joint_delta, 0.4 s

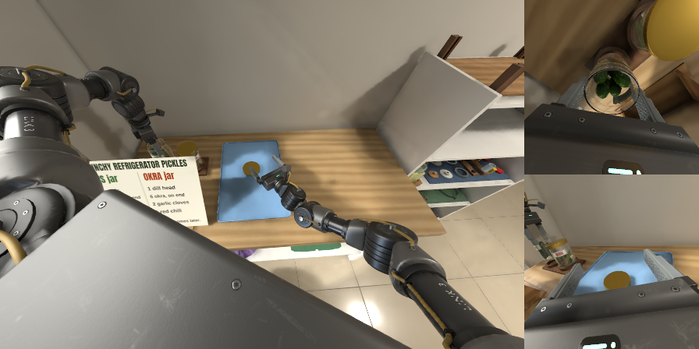R joints 50 -5 -106 61 31 -7 -119, 558 242 143, 53 85 -5, 85 -53 1, 109. L joints 98 71 -123 62 -68 14 -125, 424 708 161, 0 0 -100, -47 -88 0, 81. Torso joints 885. Base. Head 26 53. Camera 118 34 721, 54 26 -80, 43 -90 0

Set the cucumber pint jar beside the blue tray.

R500500500499500501501500 L650515523544337457436488 E500500
